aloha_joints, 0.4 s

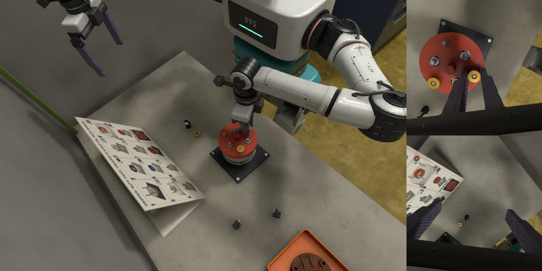R joints 127 22 -105 50 -63 111 -97, 541 -225 362, 0 0 -100, -82 -58 0, 128. L joints 110 49 -97 125 -74 89 11, 349 177 148, 0 0 -100, -90 -44 0, 23. Torso joints 367. Base. Camera 654 481 866, -22 -47 -86, -74 65 -16
[1.928, 0.857, -1.697, 2.187, -1.294, 1.555, 0.194, 0.18, 2.214, 0.387, -1.840, 0.870, -1.100, 1.942, -1.694, 1.00, 0.367, 0.000, 0.000, 0.000]

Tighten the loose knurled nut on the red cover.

[1.870, 0.858, -1.633, 2.187, -1.314, 1.595, -0.680, 0.00, 2.214, 0.387, -1.840, 0.870, -1.100, 1.942, -1.693, 1.00, 0.367, 0.000, 0.000, 0.000]
